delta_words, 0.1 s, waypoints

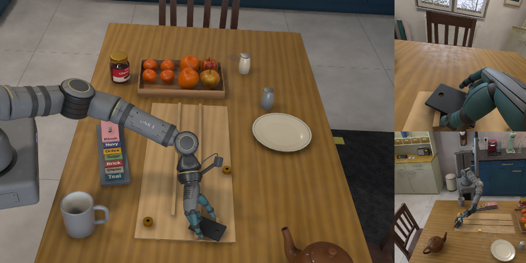R 77 998 814, 52 81 -26, -44 0 -90, 42, tips 13 2 105, 13 76 106, 5 37 63. Base. Camera 1027, 3 64 77, 100 -5 0

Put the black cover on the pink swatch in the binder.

R left 1 down 5 near 1 cw 1t500499500i500500500m500500500 B500500500
